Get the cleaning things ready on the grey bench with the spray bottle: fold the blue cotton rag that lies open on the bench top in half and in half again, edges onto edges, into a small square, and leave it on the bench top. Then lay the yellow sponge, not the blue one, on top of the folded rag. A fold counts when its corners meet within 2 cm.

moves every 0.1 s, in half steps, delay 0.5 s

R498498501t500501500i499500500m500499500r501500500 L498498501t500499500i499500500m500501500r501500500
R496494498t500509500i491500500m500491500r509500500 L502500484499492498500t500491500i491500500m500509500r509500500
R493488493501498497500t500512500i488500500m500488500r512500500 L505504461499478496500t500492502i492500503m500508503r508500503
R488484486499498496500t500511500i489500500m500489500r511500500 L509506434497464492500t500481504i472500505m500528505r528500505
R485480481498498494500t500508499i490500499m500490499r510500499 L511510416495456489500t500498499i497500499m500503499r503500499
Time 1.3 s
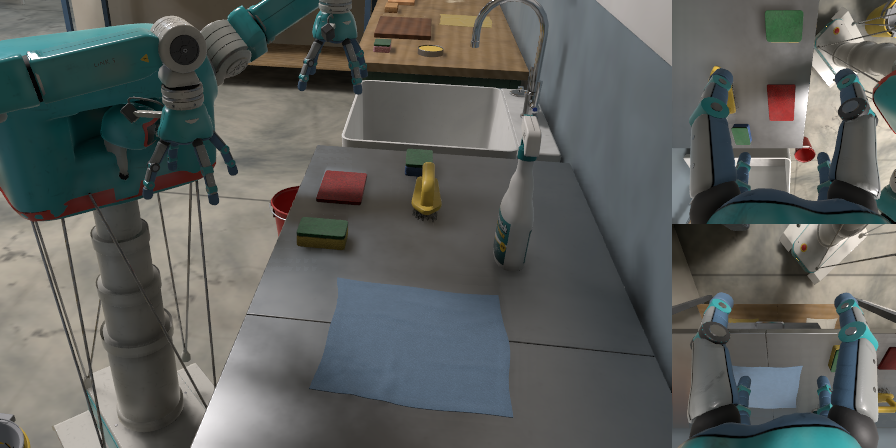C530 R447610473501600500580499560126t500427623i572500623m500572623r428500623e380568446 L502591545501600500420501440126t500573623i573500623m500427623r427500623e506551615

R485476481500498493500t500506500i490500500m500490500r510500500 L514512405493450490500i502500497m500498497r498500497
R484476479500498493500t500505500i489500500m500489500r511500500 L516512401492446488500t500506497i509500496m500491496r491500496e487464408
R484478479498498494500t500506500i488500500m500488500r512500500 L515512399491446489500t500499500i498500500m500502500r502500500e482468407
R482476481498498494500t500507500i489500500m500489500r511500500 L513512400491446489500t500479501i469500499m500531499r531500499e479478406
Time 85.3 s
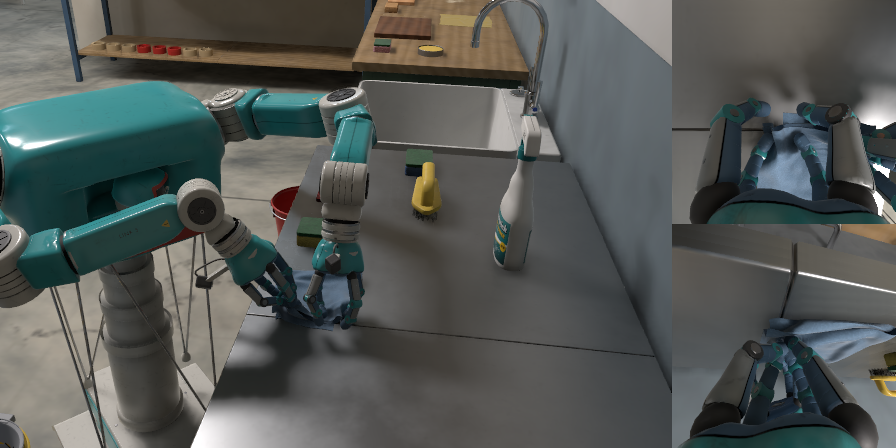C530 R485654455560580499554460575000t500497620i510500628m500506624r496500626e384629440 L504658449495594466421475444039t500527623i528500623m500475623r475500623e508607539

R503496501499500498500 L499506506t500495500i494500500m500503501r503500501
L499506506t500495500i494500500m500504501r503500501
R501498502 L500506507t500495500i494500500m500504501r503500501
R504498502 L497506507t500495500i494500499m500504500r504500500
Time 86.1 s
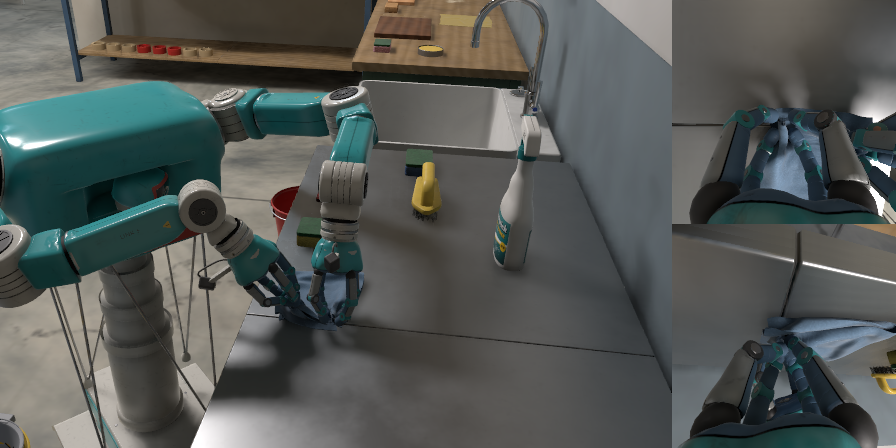C530 R486654455562579499553459575000t500497620i510500628m500506624r496500626e384630440 L503658451495594466421475444016t500515623i516500624m500485623r486500623e510607541

R503498501 L498510508t500493499i493500499m500500499r501500499e501496502
Lt500496498i491500500
Lt500494497i490500499m500503499r503500499
Lt500482488i476500483m500520488r521500487
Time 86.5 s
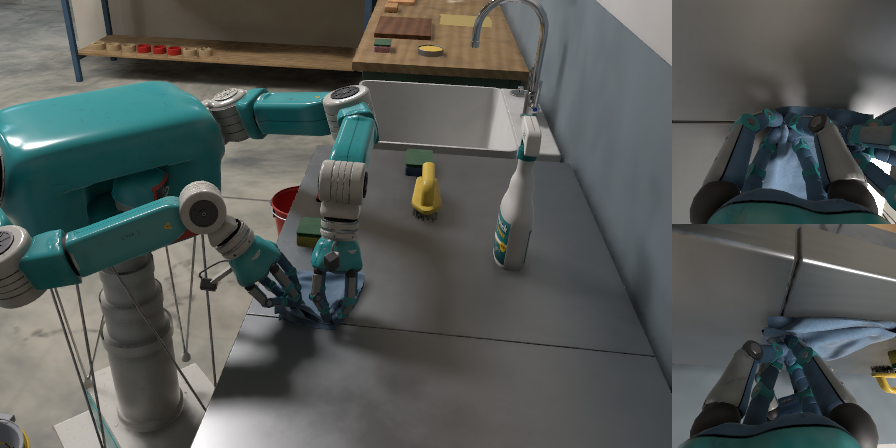C530 R487654455562578499552459574000t500497620i510500628m500506624r496500626e384630440 L503659452495594465421475444008t500510624i511500623m500489623r489500623e510607542

L499506503t500470477i462500463m500535472r536500470
L499500503t500464467i457500446m500541457r542500455
R500496500 L499490503t500466469i458500449m500541458r541500456
R500492500 L498480501i458500450
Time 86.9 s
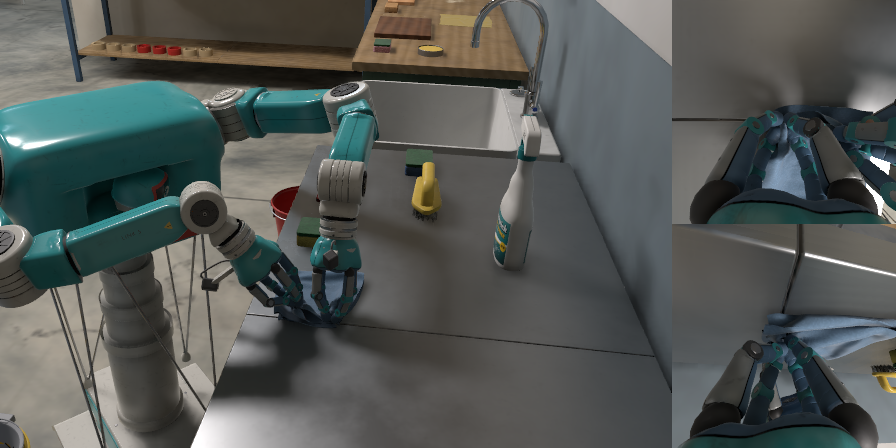C530 R487654455563578499552459575000t500497620i510500628m500506624r496500626e385630440 L503659453495594465421475444007t500509626i510500626m500488623r490500623e510606543

R499488503 L498472501
R499484503 L498466501
R498480501 L498464501
R498478501 L498468501
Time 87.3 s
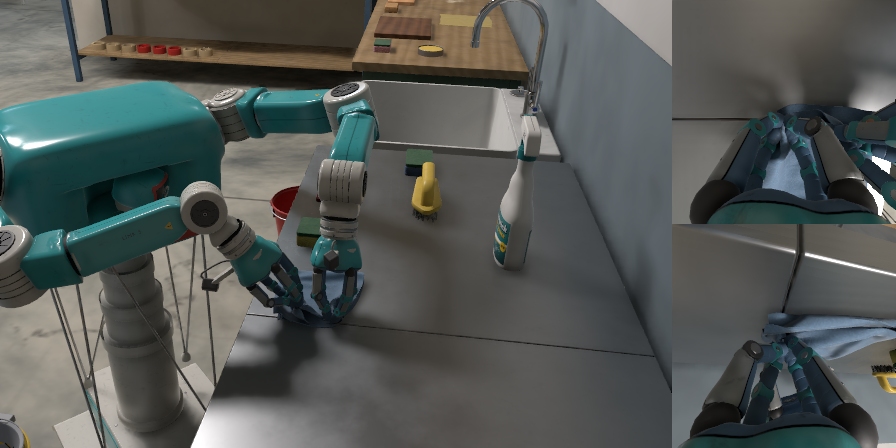C530 R487654455563578499552459575000t500497620i510500628m500506624r496500626e385630440 L503659453495594466421475444004t500507624i508500625m500490622r492500622e510606543

R498478501 L498474501
R498484501 L498484501
hold
hold
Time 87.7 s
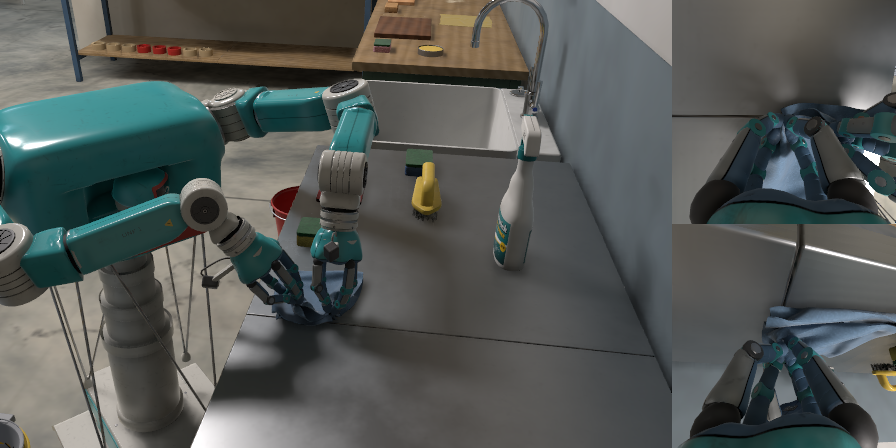C530 R487652455563578499552459575000t500497620i510500628m500506624r496500626e385629440 L503654453495594466421475444004t500507624i508500625m500490622r492500622e510604543

hold
hold
R497476507 L499474506
R498452511 L499448510
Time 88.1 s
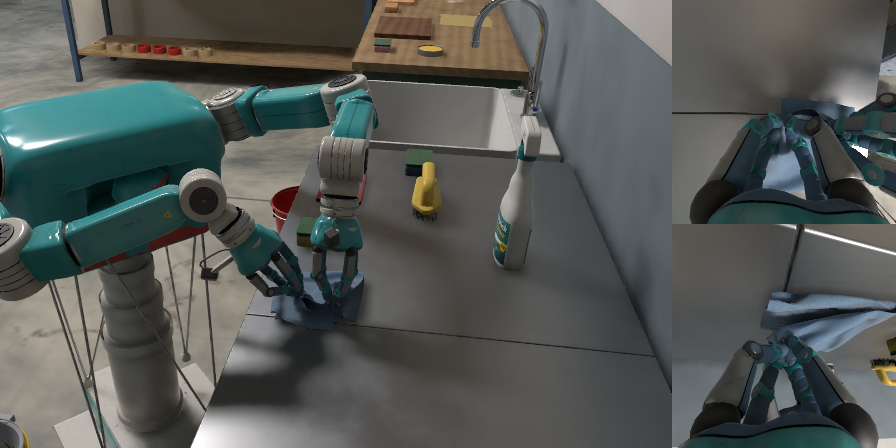C530 R487649455563578499552459575000t500497620i510500628m500506624r496500626e385627441 L503649453495594466421475443004t500507624i508500625m500490622r492500622e509602543

R497434517 L499430517
R496428519 L499426520
R495426522 L497422521
R495426522 L497422524
R495428525 L496424527
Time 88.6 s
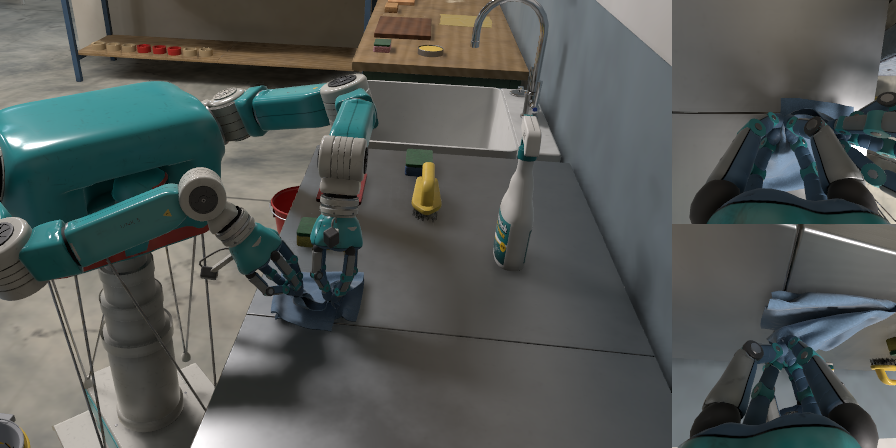C530 R487647455563578499552459575000t500497620i510500628m500506624r496500626e385626441 L503648453495594466421475443004t500507624i508500625m500490622r492500622e509601543

R495428529 L495424529
R495428529 L495426529502502499500
R495428529 L495426529
R497428531 L495426529500500500500
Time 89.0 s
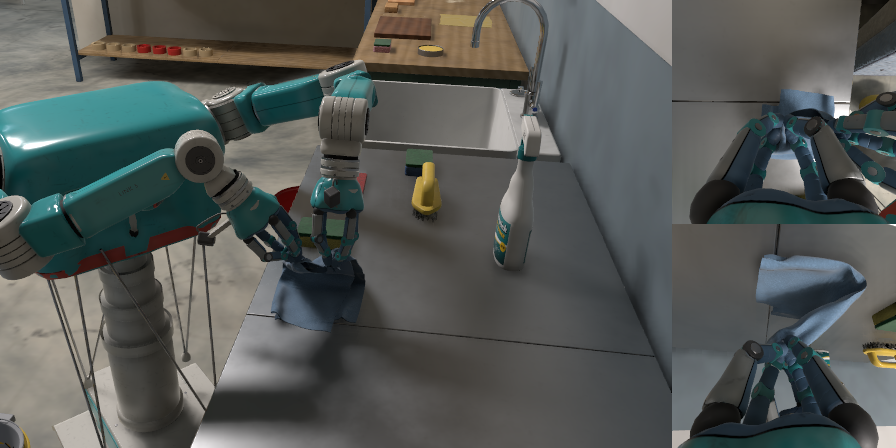C530 R487633459563578499552459575000t500497620i509500628m500506624r496500626e387618443 L503632457495594466421475443004t500507624i508500625m500490622r492500622e508594546

R496430534e509448528 L496428534
R497430535 L497430538
R498432540 L496430541
R499440549 L500436548e495470532
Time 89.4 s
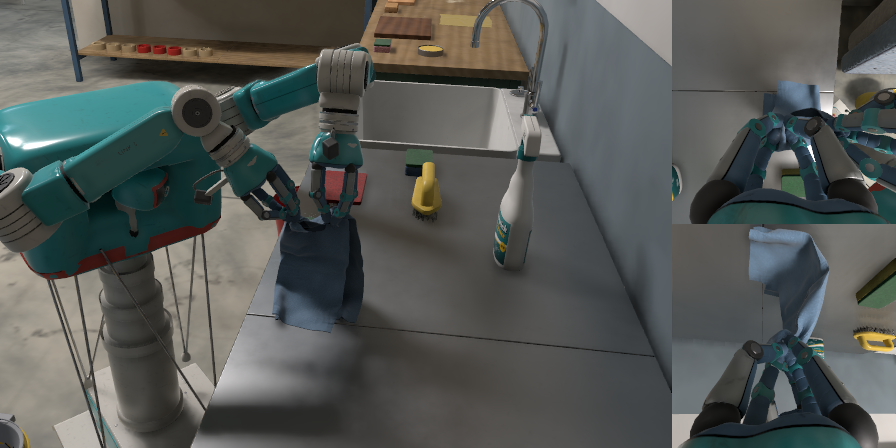C530 R486617464563578499552459575000t500497620i509500628m500506624r496500626e390608447 L502617463495594466421476444004t500507624i508500625m500490622r492500622e506588549

R500448555501500497500 L502446554
R503462558501500494500 L503462558
R504478557502500492500 L503478555
R505488544502500492500 L505488547
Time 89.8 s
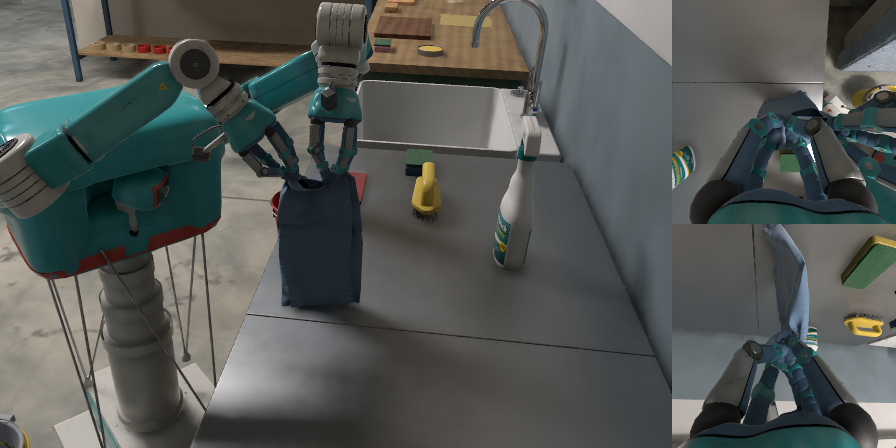C530 R485603471563578499552459575000t500497620i510500628m500506624r496500626e392598453 L501601469495594466421476443004t500507624i508500625m500490622r492500622e504581553

R503492534503498493500 L503492534
R500496519 L500494519
hold
R498498501
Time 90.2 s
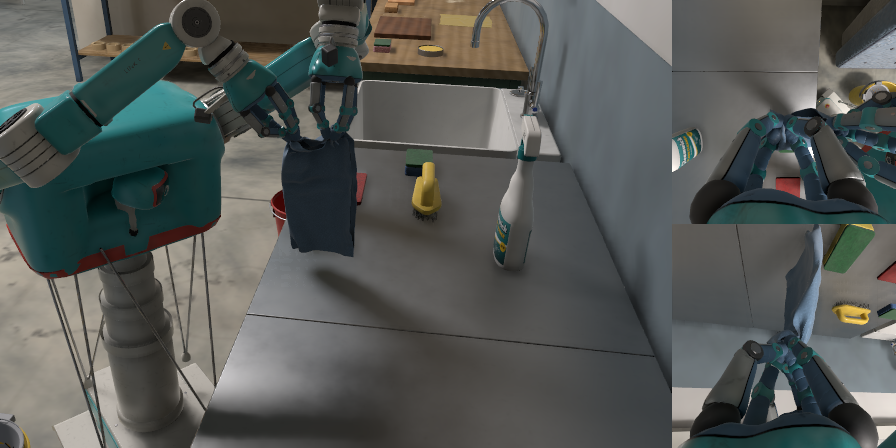C530 R485593481564577500552458574000t500497620i510500628m500506624r496500626e394590460 L502591479496594466421476443004t500507624i508500625m500490622r492500622e504576561

L498498501
hold
hold
hold
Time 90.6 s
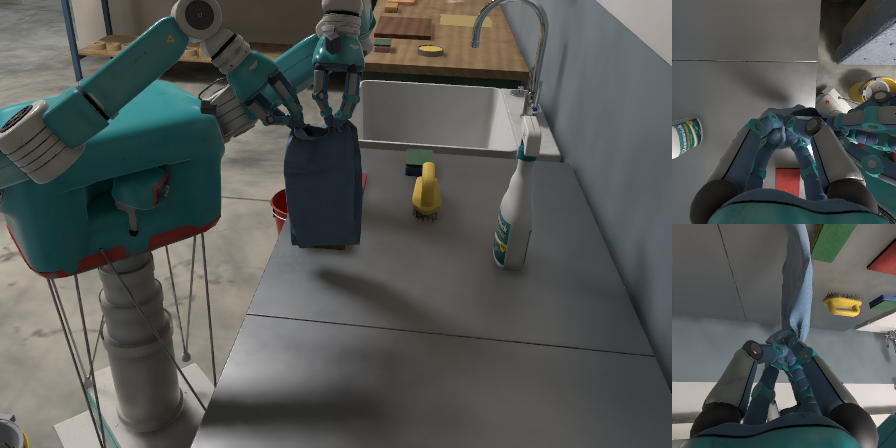C530 R486591490568574501549454574000t500497620i510500628m500505624r496500626e395590462 L503589488495594466421476443004t500507624i508500625m500490622r492500622e507576567

hold
hold
hold
hold
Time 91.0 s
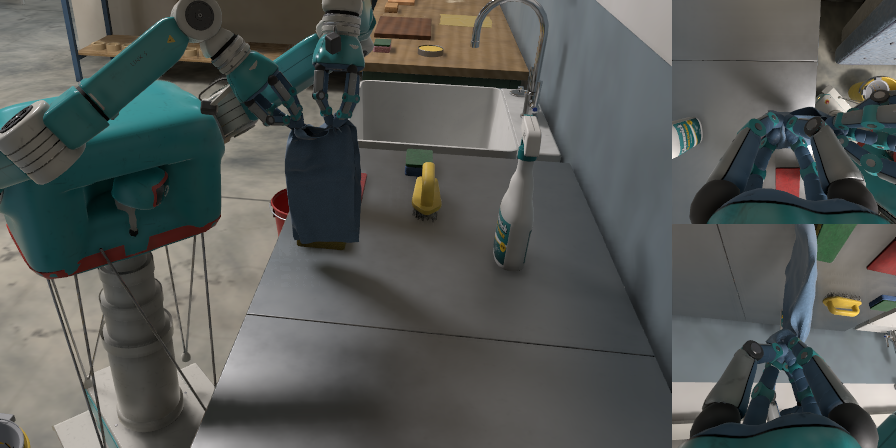C530 R486591490568574502549454574000t500497620i510500628m500505624r496500626e395590462 L503589488495594466421476443004t500507624i508500625m500490622r492500622e507576567

hold
hold
hold
hold
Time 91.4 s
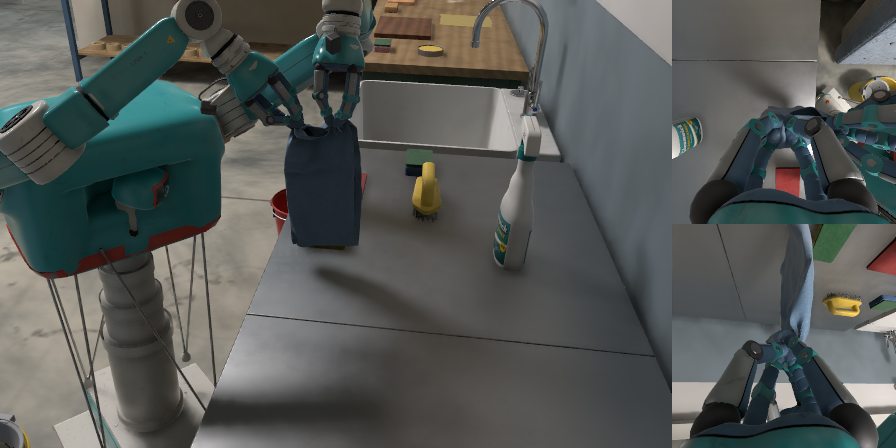C530 R486591490568574502549454574000t500497620i510500628m500505624r496500626e395590462 L503589488495594466421476443004t500507624i508500625m500490622r492500622e507576567

hold
hold
hold
hold
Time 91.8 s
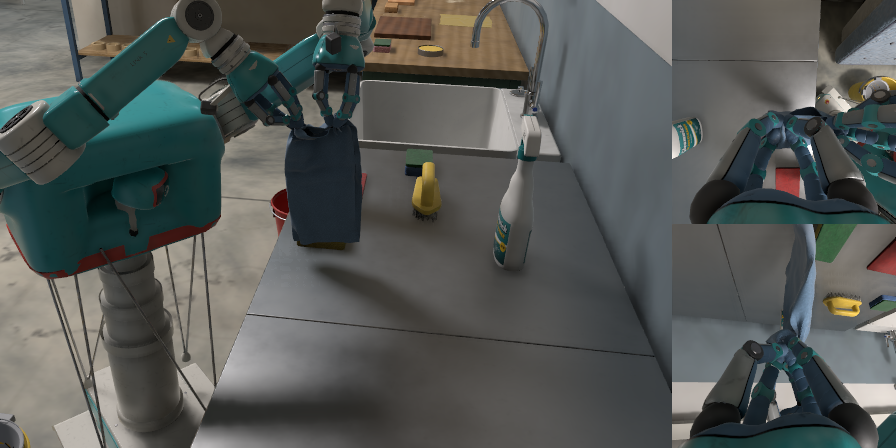C530 R486591490568574502549454574000t500497620i510500628m500505624r496500626e395590462 L503589488495594466421476443004t500507624i508500625m500490622r492500622e507576567

hold
hold
hold
hold
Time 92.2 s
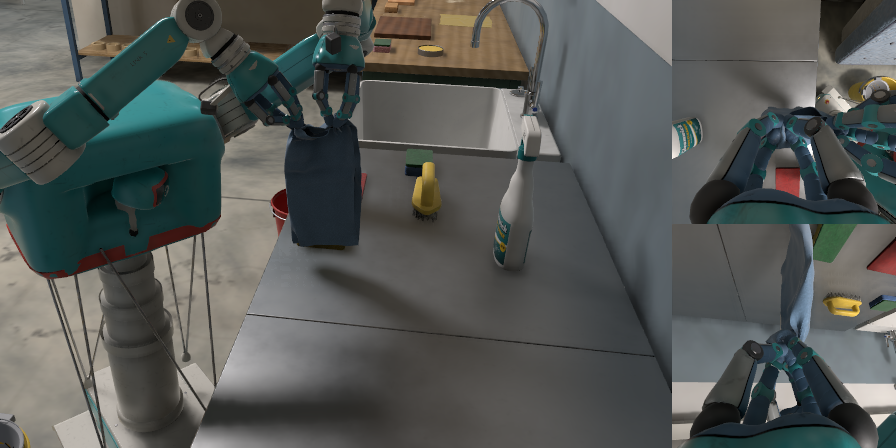C530 R486591490568574502549454574000t500497620i510500628m500505624r496500626e395590462 L503589488495594466421476443004t500507624i508500625m500490622r492500622e507576567

hold
hold
hold
R497512488495502503500 L497512488
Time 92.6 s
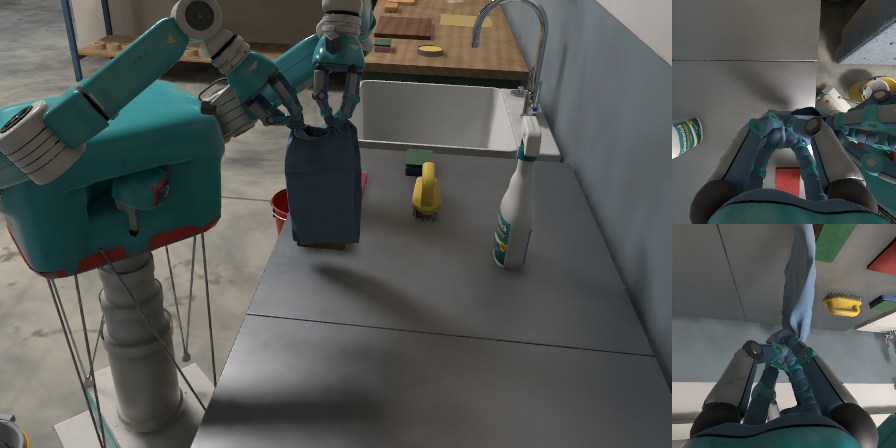C530 R486591490568574502549454574000t500497620i510500628m500505624r496500626e395590462 L503589488495594466421476443004t500507624i508500625m500490622r492500622e507576567

R495528474488506508500 L493528471499500498500
R492538459488504508500 L491540458
R491542453493502507500 L490544452
R489542447499502506500 L489542447
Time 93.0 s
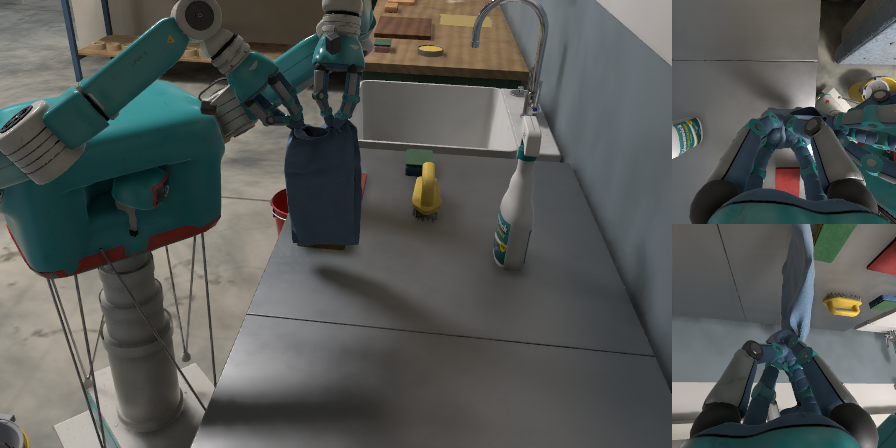C530 R486591490568574502549454574000t500497620i510500628m500505624r496500626e395590462 L503589488495594466421476443004t500507624i508500625m500490622r492500622e507576567

R490540444501500504500 L490540444
R490540444501500504500 L490538444
R490538444 L488538446498500501500
R489536447499500503500 L489538447496500501500
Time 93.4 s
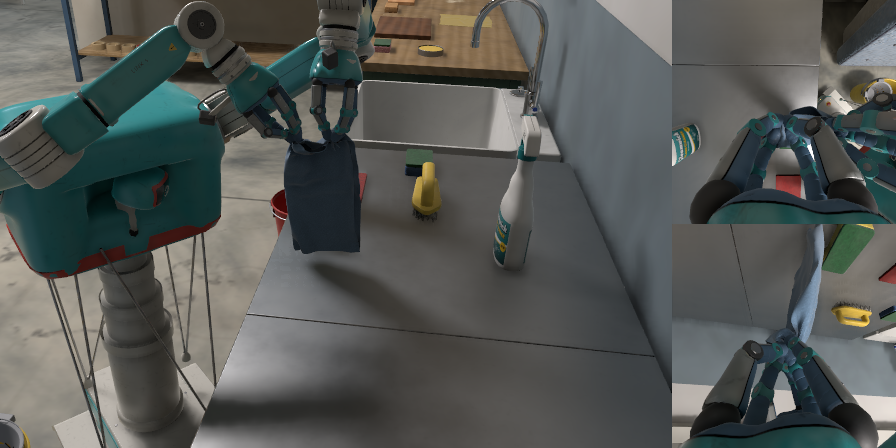C530 R485596484565576495552460575000t500497620i509500628m500506624r496500626e395592459 L502595482496594466421476443004t500507624i508500625m500490622r492500622e507578564

R488538446 L489540447
R491538446 L489540447496500501500
R491540446 L489542447493500500500
R490540449 L490542449493500500500
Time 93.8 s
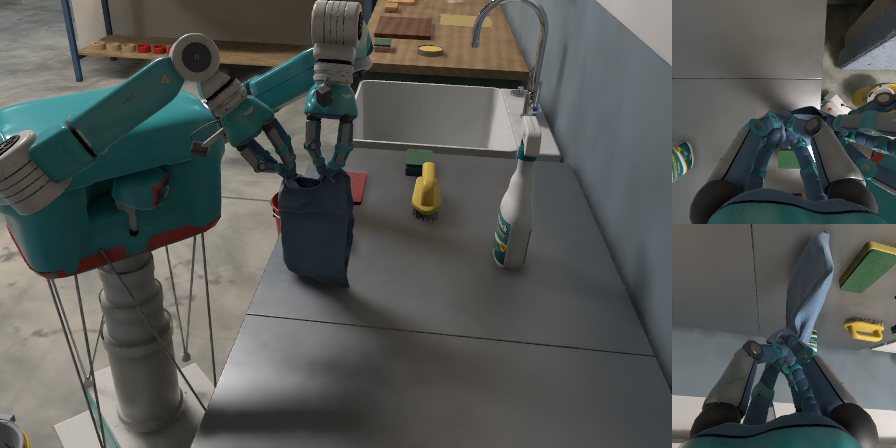C530 R483606472562579495554463575000t500497620i509500628m500506624r496500626e391599452 L500604470496594466421476443004t500507624i508500625m500490622r492500622e506582555

R489542450 L491544451490498499500
R489542450e477524477 L489544450490498499500
R491542451498500501500 L490546452490500499500
R490542452 L490544452489500498500
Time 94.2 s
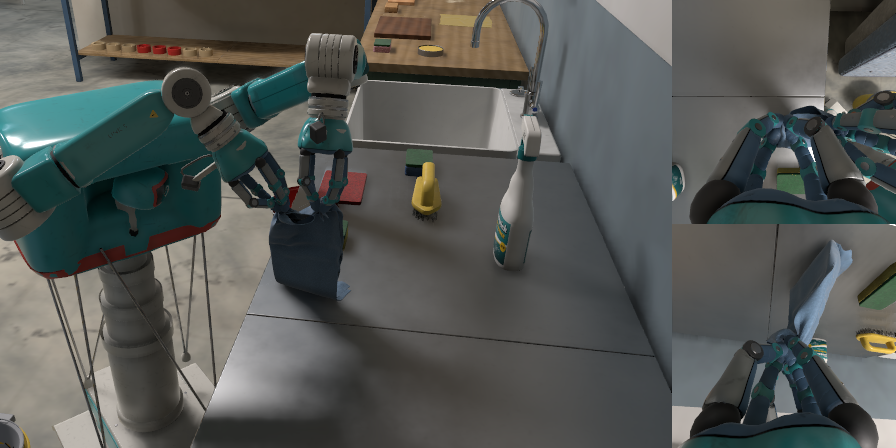C530 R482615460561579495555463575000t500497620i509500628m500506624r496500626e387606445 L498613458495593464421474444004t500507624i508500625m500490622r492500622e503586546

R490544452 L491546453489498498500
R490544452 L491546453488498501500e488524474
R491544451 L491548453488500501500
R490544452 L491546453489500498500
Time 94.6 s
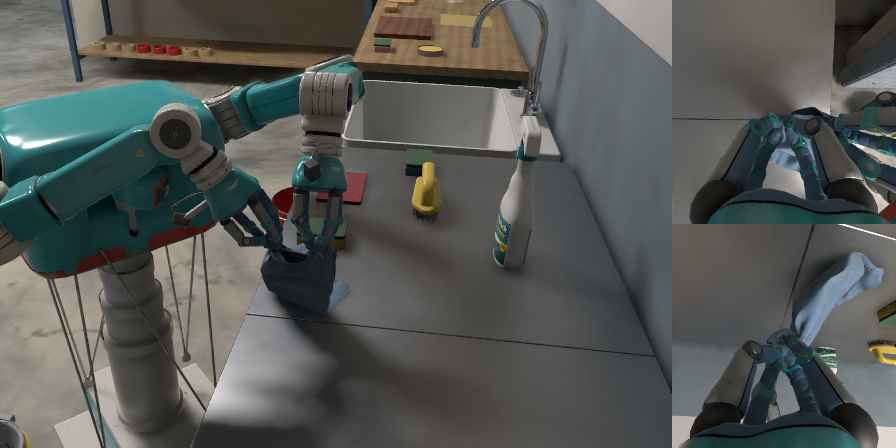C530 R480625448561579495555463575000t500497620i509500628m500506624r496500626e382612440 L496624447496591458421471446004t500507624i508500625m500490622r492500622e502592539

R491542453 L491548453489498498500
R491544453499502503500 L490550456487498499500
R492544455 L491550458487500499500
R493542461499500503500 L492550462490500499500
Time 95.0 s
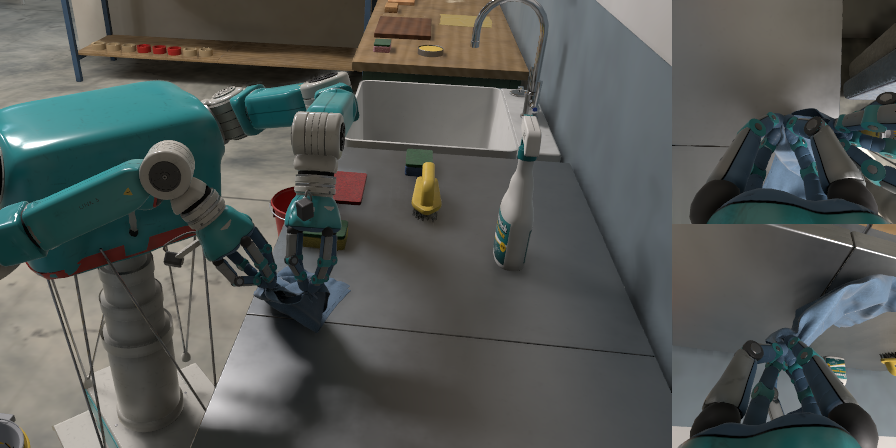C530 R478635437560580494555464576000t500497620i509500628m500506624r496500626e378618436 L494634436497587451421467448004t500507624i508500625m500490622r492500622e499598533

R493540464 L491548465492498498500
R494532473501500502500 L494538473
R494524480 L497528481496500498500
R498510489499500503500 L498514489
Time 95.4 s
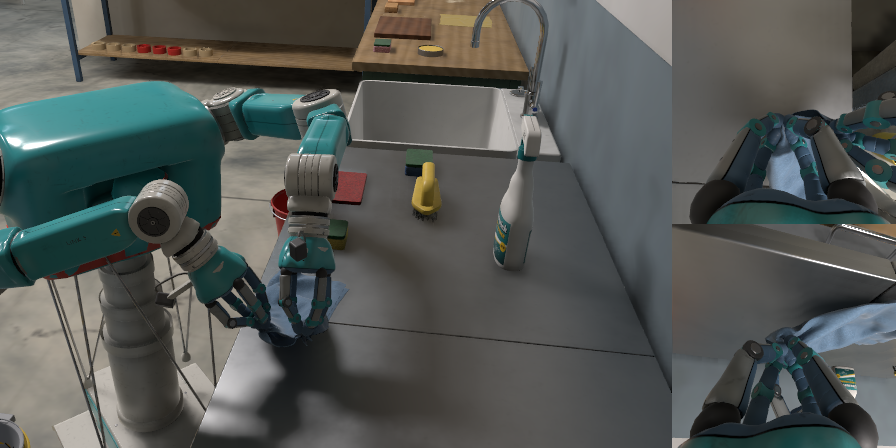C530 R476644428560580494555464576000t500497620i509500628m500506624r496500626e376624434 L493644426497583445421465450004t500507624i508500625m500490622r492500622e496605527

hold
hold
hold
R497496502i447500444m500460455r546500449 L500494500t500467471i458500452m500540460r540500458
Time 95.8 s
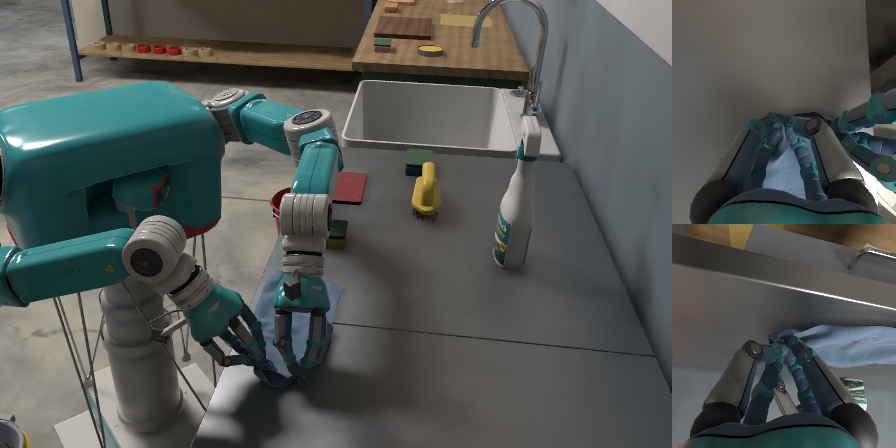C530 R475654419558581494556465575000t500497620i509500628m500506624r496500626e375629433 L491656417498580439421462452004t500507624i508500625m500490622r492500622e492613522

R497494502t500515487i458500464m500471471r534500468 L503494498t500480483i470500470m500528476r528500475
R495494503t500491499i482500484m500498492r510500488 L502494496t500504496i497500491m500500496r500500495
R495494503t500471503i511500494m500525499r480500497 L503494498t500526500i529500498m500473501r471500501
R496494501t500470504i528500495m500530500r467500498 L503494498t500534501i535500499m500468501r465500501
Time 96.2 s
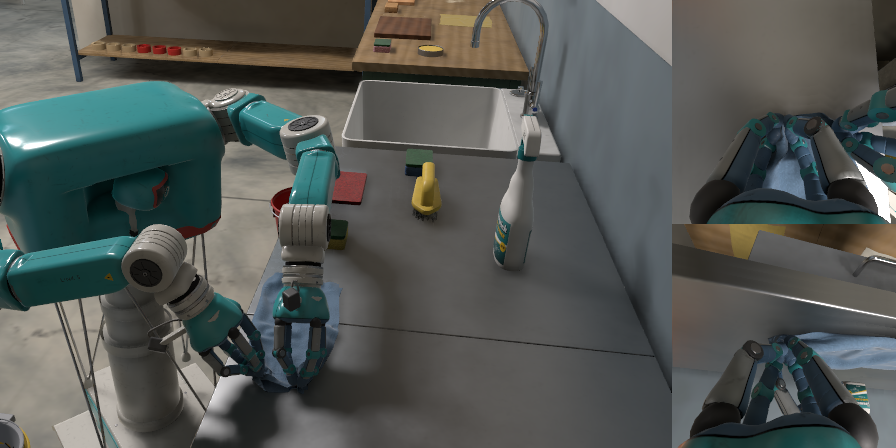C530 R475656417557582494557466575000t500497620i509500628m500506624r496500626e375629434 L491658415499579438421462453004t500507624i508500625m500490622r492500622e490615521

R496494501t500468503i531500495m500533501r463500498 L503494498t500534501i536500501m500467501r464500501
R495494503t500488501i523500499m500517501r476500500 L503496498t500516499i518500500m500480500r478500500
R497494502t500497500i508500500m500505500r492500500 L503502498t500504500i505500500m500487500r483500501
R497492499t500503500 L502504496m500491500r487500501
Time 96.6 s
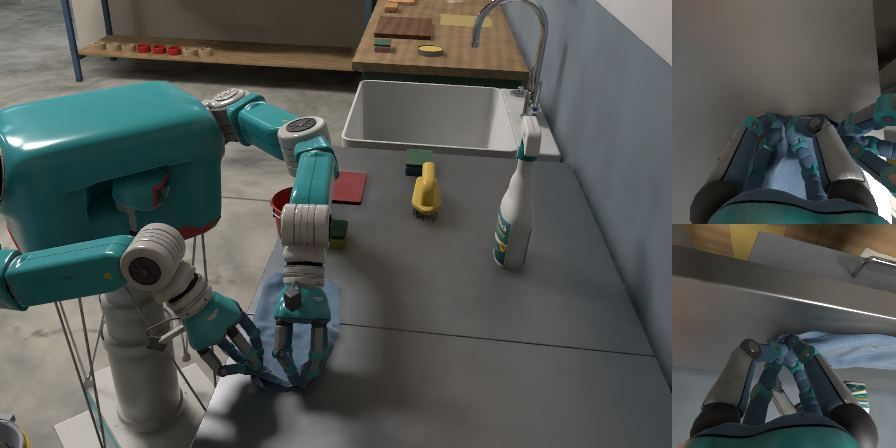C530 R474656417557582494556466575000t500495618i510500627m500507622r496500624e375629433 L492658415499579438421462453006t500508621i509500622m500489621r491500621e489615520

R497486502r502500501 L502504496m500493501r487500502
R497484502 L502504496t500499500
R497484502 L502504496r489500502
R496486501i499500500r501500500 L504502495499500498500m500500501
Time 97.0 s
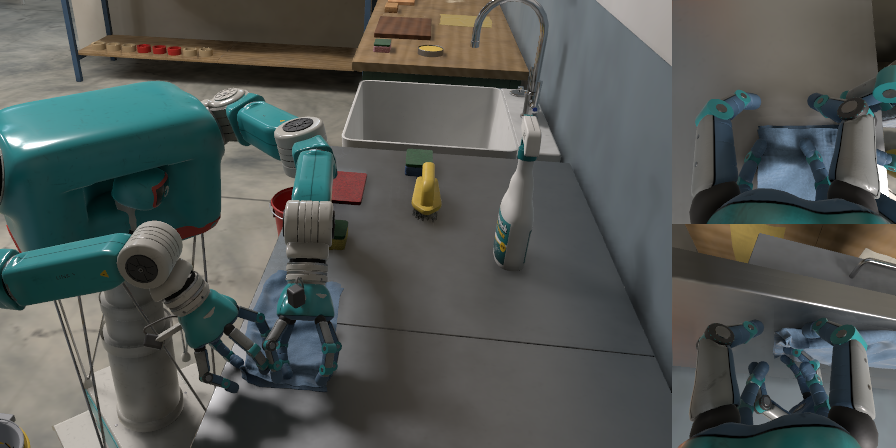C530 R473655417557582494557466575061t500462623i536500622m500537622r464500622e374629433 L493656414499579438421462453068t500542622i542500622m500460622r463500621e488615519

R496486501 L504498495m500504500
R496484501 L504496495496498498500m500506500
R496480501 L504494495494498499500r494500501
R496480501 L505488497493500497500r496500501
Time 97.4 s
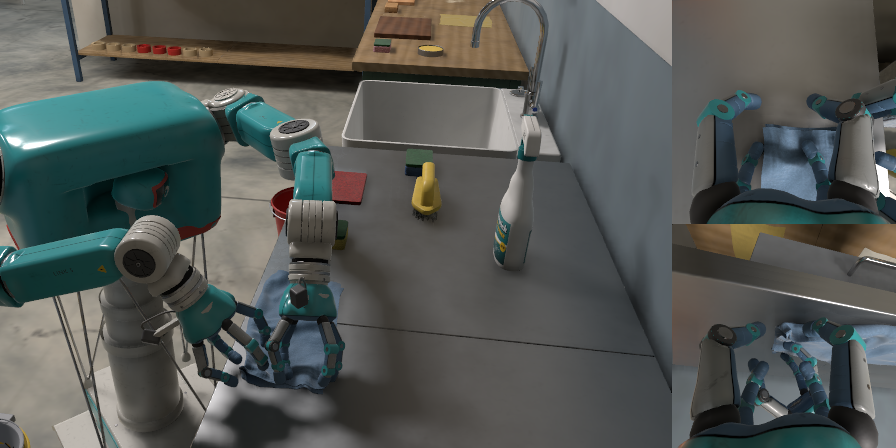C530 R473653418557582494557466575057t500465623i535500623m500535623r465500623e373628433 L494655413499579438421462453073t500540623i540500623m500454623r459500622e486615518

R497480502 L505482497r499500501
R497480502 L502476496496500498500r502500501
R497478502 L498474497494500499500r507500500
R498480501 L499472498494498499500r507500499
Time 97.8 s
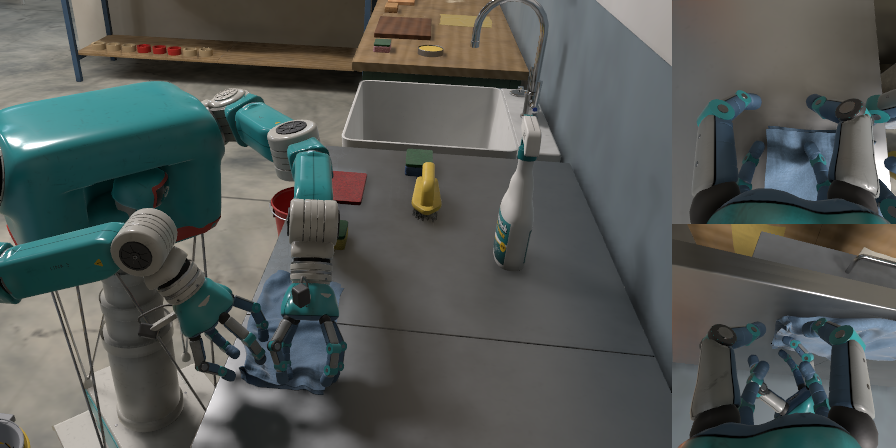C530 R472650418557582494557466575056t500465623i534500623m500535623r465500623e373627432 L495654412499578437421461453069t500540623i540500623m500457623r454500623e485615517

R499482503 L502470499496498498500r506500499
R499484503 L499472498496500498500
R498482501 L497474499
hold
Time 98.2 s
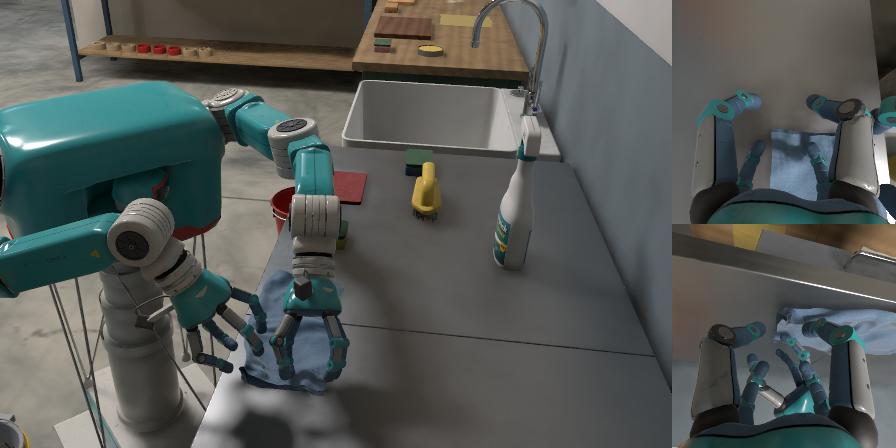C530 R471646418557582494557466575056t500465623i534500623m500535623r465500623e373625432 L495651411500576435420461454068t500540623i540500623m500459623r453500624e485615517

L498492501
hold
hold
R497496507502502499500 L502488521506488508500
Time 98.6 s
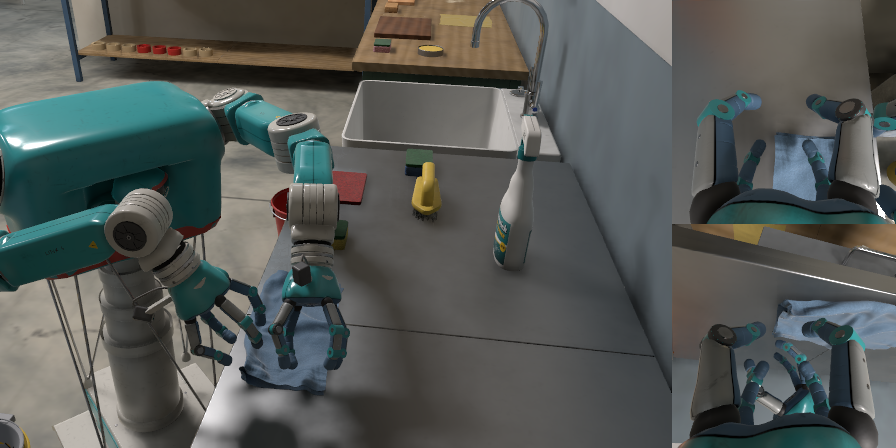C530 R471643418557582494557466575056t500465623i534500623m500535623r465500623e373623433 L496645410502574433420460455068t500540623i540500623m500459623r459500623e485612518

R494494513e492494496 L503482541513476516500
R492492517501504502500 L508478555518466519500
R490490518503506501500 L508478562520460520500
R490492518504506502500 L507480565522458522500
R489494519504506502500 L507482565520456520500
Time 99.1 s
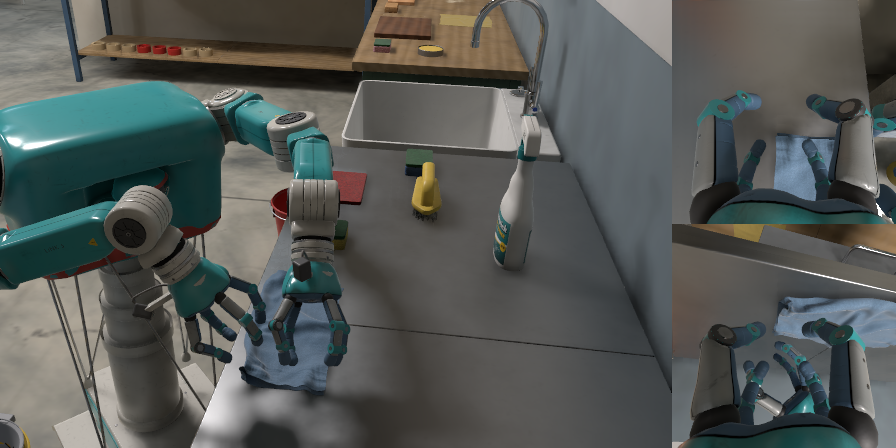C530 R471642418557582494557466575056t500465623i534500623m500535623r465500623e374622433 L496644410501574432420460455068t500540623i540500623m500459623r459500623e485611518

R491492523503506501500 L508486567519452518500
R490492521503506501500 L508488567518452517500
R492492520503506501500 L507492565517452515500
R492492520504506502500 L507494565519450514500
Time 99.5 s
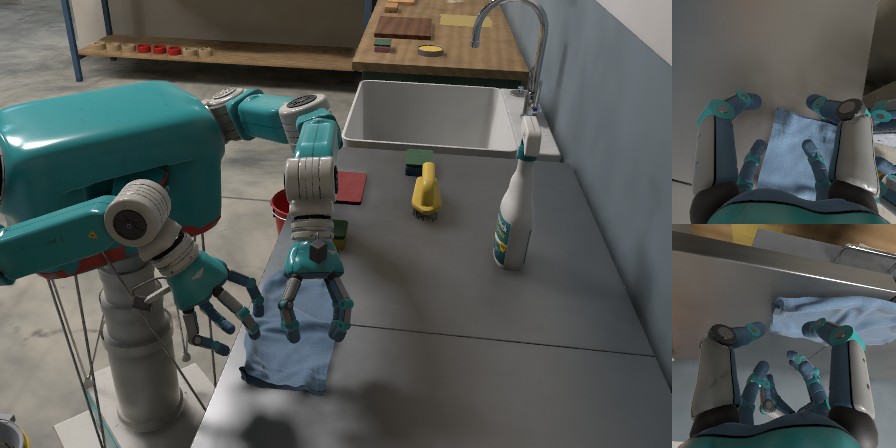C530 R470641421557582494559465573056t500465623i534500623m500535623r465500623e372621432 L497641421506581442439457433068t500540623i540500623m500459623r459500623e491604524

R490492518504506502500 L507498565518450512500
R490490518503506501500 L507500565517450508500
R492492520503506501500 L508504567515448504500
R490492521501506502500 L507504565514448503500
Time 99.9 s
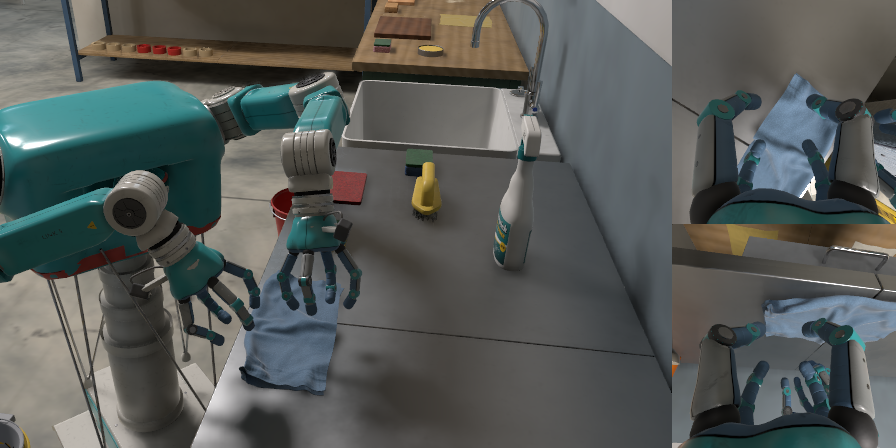C530 R468640425555583493562464569056t500465623i534500623m500535623r465500623e370621431 L499638435512590457472461412068t500540623i540500623m500459623r459500623e496596530

R492492520501506502500 L508508562514450503500
R492492517503506501500 L507510558513454501500
R493494514503504501500 L508508548509462499500e503484515
R494494513503502501500 L504506536508472497500
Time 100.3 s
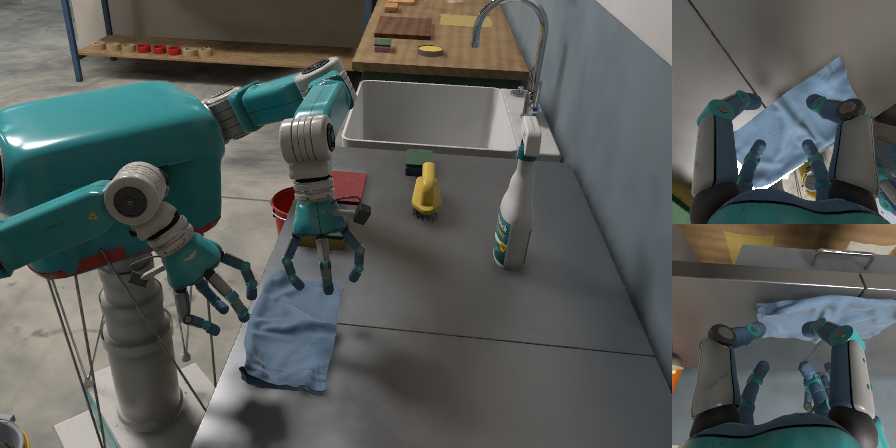C530 R466639429554584493566463565056t500465623i534500623m500535623r465500623e370621431 L501639450517595474510472405068t500540623i540500623m500459623r459500623e498591536

L499502520503484498500
L500500507
hold
hold
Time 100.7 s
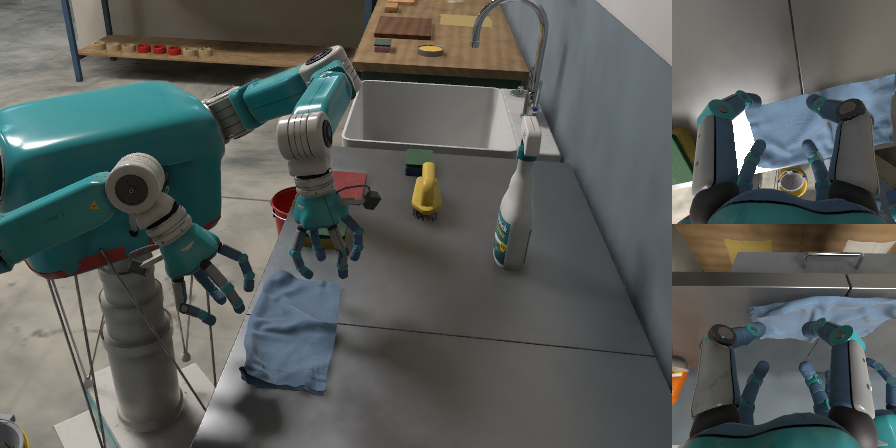C530 R465638432553584492569462562056t500465623i534500623m500535623r465500623e369620431 L503641463522597490545481413068t500540623i540500623m500459623r459500623e500588540

R502498518 L498498479
R508498533 L497498456
R513498542 L496498440
R515496545 L497496435
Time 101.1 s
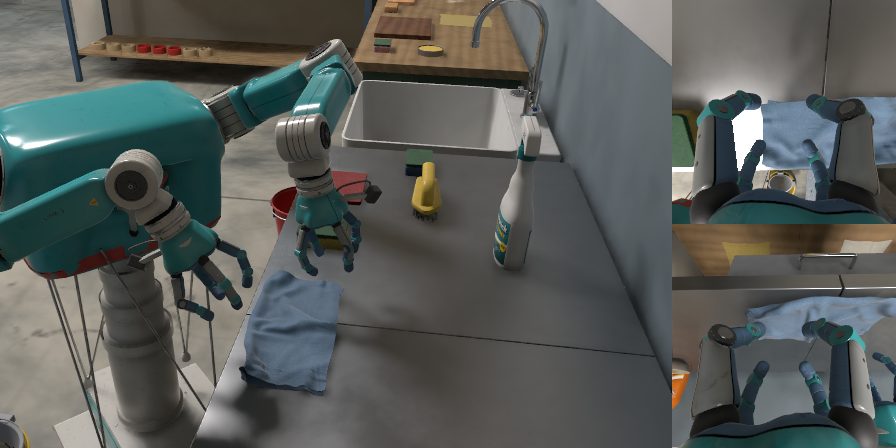C530 R464638434553585492570462560056t500465623i534500623m500535623r465500623e369620431 L504642468524597496557482420068t500540623i540500623m500459623r459500623e500586542

R514496546 L499498436
R510496541 L498498446500500500500
R509496532 L498498458
R507496524 L499498469
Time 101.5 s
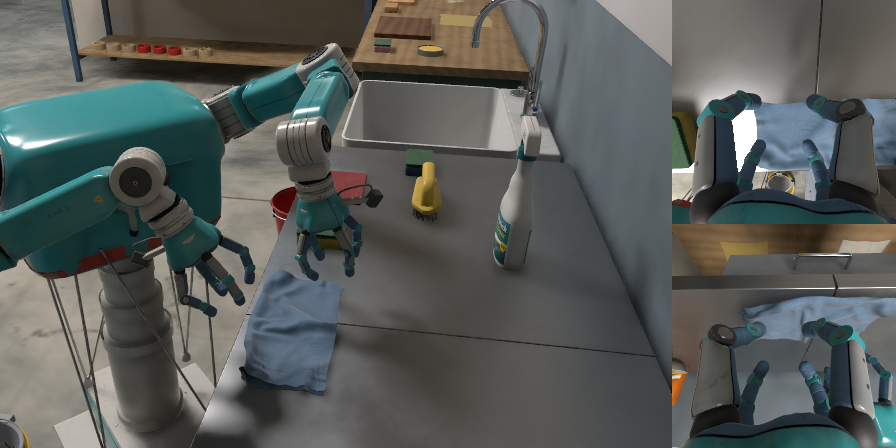C530 R465638437553584492570462561056t500465623i534500623m500535623r465500623e370620431 L504642464524597496557483420068t500540623i540500623m500459623r459500623e498588537

R503498515 L501496483
hold
hold
hold
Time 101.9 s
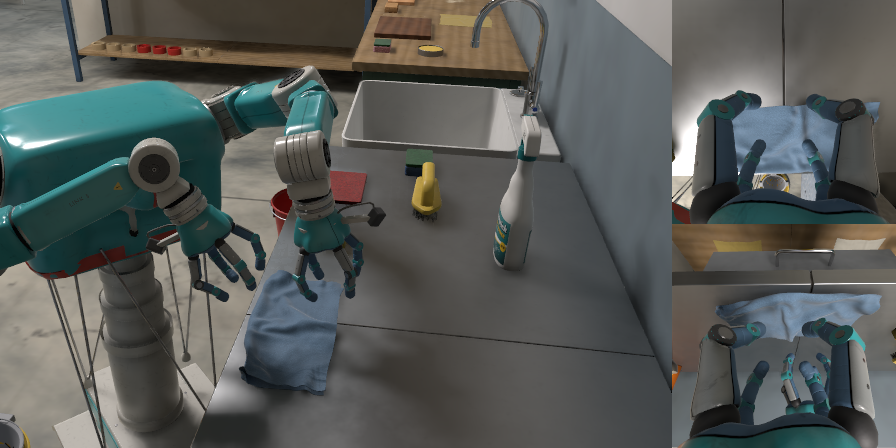C530 R468638445553584492570462561056t500465623i534500623m500535623r465500623e374619433 L504642452524597496557483419068t500540623i540500623m500459623r459500623e487595524

R518498481500502500500 L510500522499492498500
R538500460499504498500 L523504545499484498500
R557504445499504498500 L535508561499480498500
R565510435499506498500 L535514563501478497500
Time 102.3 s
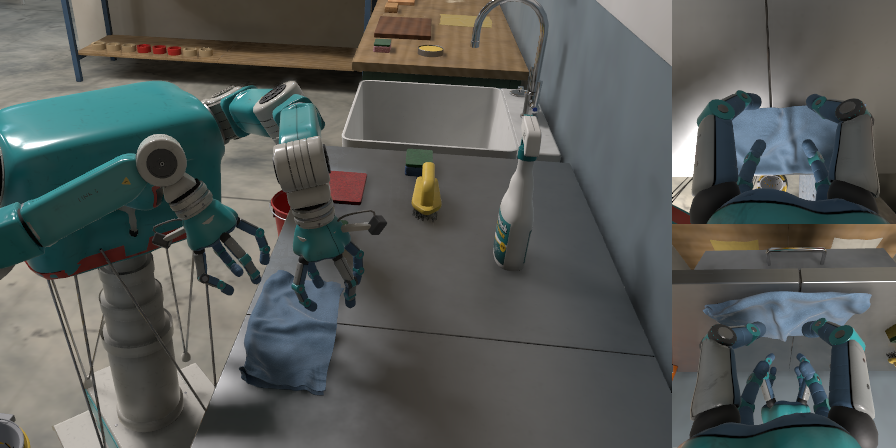C530 R469638449553584492570462560056t500465623i534500623m500535623r465500623e376619434 L504642446524597497557483419068t500540623i540500623m500459623r459500623e480599519

R563518432498506497500 L530518559501480497500
R560524439498504497500 L526520550502482499500
R551528450499504496500 L520518537502486499500
R540528459499504496500 L513516527501490497500
